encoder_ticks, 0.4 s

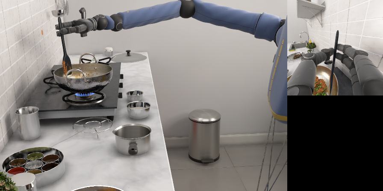R joints 105 15 -111 62 17 21 -156, 1104 226 384, 37 93 0, 93 -37 -4, 0, tips 0 -13 176, 15 11 177, -15 9 178. Torso joints 529. Base. Camera 362 1850 658, 21 -92 -32, -98 -21 -4
3243,2223,784,2759,2236,2289,273,0,0,-13,176,15,11,177,-15,9,178,529,0,0,2048

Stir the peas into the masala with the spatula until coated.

3231,2224,781,2761,2243,2286,265,0,0,15,161,15,-12,167,-15,-15,165,529,0,0,2048
